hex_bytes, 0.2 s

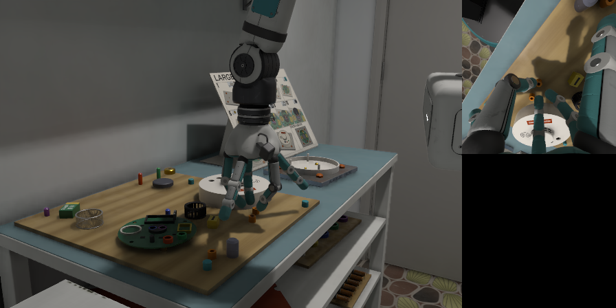R 42 274 760, 0 100 0, -72 0 69, 23, tips 0 -20 147, 113 -37 129, 11 16 147, -12 16 147, -113 -37 129. Base. Camera 326, 0 23 97, 100 0 0

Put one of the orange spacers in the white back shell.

7F07FE809800800800DA0800800800800800800800800800800800800800800800800800800
